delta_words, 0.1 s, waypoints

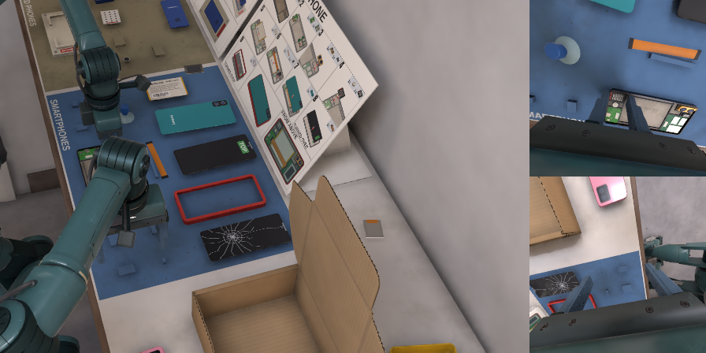R -144 1018 735, 0 100 -1, -94 0 -34, 92. L -237 1130 1071, -1 100 -1, 33 0 -94, 31. Base. Camera 1151, 6 75 66, 100 -8 0

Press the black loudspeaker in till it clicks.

R right 0 tipaway 0 L left 2 up 2 near 1 tipaway 0 close 31 B500500500
